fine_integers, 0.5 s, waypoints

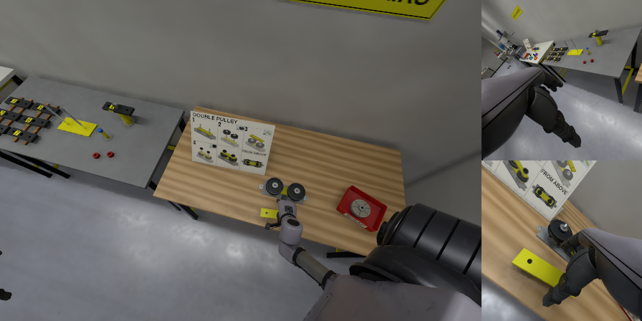R 222 -307 940, 0 0 -100, 62 -79 0, 96, tips 15 -11 123, 26 103 125, 5 105 125, -11 41 66, -27 38 59. L 592 425 1312, 0 0 -100, -100 0 0, 96, tips 15 12 123, 26 -105 124, 5 -106 125, -16 -106 122, -40 -102 103. Base. Camera 205 -42 1883, 32 -30 -90, -69 -73 0
22151,-30707,93980,29653,10287,-28,9600,1528,-1077,12315,2564,10278,12533,500,10495,12531,-1136,4063,6558,-2709,3782,5936,59219,42515,131244,-22219,22191,10,9600,1501,1198,12309,2592,-10543,12444,500,-10619,12530,-1612,-10634,12168,-3972,-10203,10318,0,0,0

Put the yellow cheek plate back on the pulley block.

22085,-30700,92564,29675,10321,65,9600,1522,-777,12364,2554,10321,12533,500,10400,12531,-1156,4061,6568,-2714,3780,5945,59204,42486,131225,-22228,22204,6,9600,1501,1198,12309,2592,-10543,12444,500,-10620,12530,-1612,-10634,12168,-3972,-10203,10318,5,-2,1
